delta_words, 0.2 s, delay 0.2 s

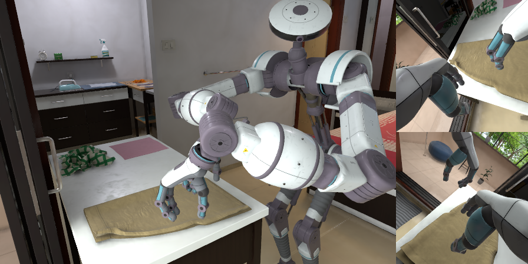R 9 428 812, 2 100 -2, -73 0 -69, 87, tips 22 5 154, 30 112 155, 6 113 155. L -42 419 631, 12 99 0, 96 -11 -27, 53, tips 21 -21 153, 30 -95 155, 6 -95 154. Base. Camera 1394, -1 30 95, 100 3 0

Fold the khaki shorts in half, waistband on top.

R left 71 up 2 away 29 ccw 1 tipright 1 close 3t500498499i500495499m500495500 L left 38 up 1 away 18 tipaway 2 ccw 7 tipleft 1 open 3t500502500i500498500m500499500 B500500500
